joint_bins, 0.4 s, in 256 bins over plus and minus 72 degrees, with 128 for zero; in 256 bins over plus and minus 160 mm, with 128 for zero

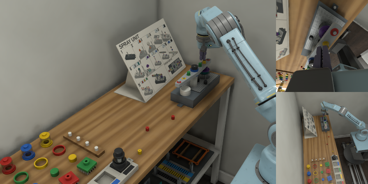R joints 19 52 -39 66 7 86 -31, 562 -388 161, 0 0 -100, -77 -63 0, 3. Torso joints 480. Base. Camera -19 835 807, 53 -66 -53, -79 -61 -4

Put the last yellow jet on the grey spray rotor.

118 120 125 141 128 123 132 22 128 128 128 128
